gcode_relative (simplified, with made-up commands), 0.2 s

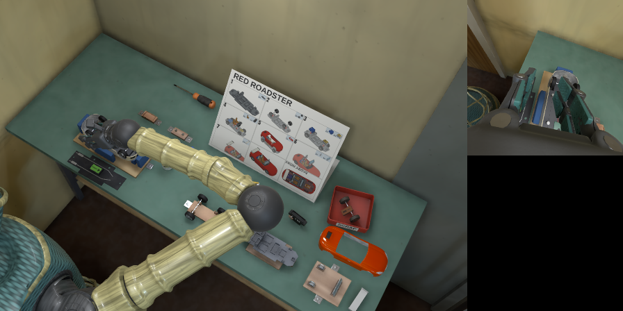R 560 127 910, 5 74 -67, 100 -6 0, 44. Camera -39 -687 2355, 45 22 -87, 47 -88 1

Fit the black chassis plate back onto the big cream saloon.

G91 G1 X-32.0 Y-18.9 Z-22.4 A1.1 B-0.2 C0.2 S44.2
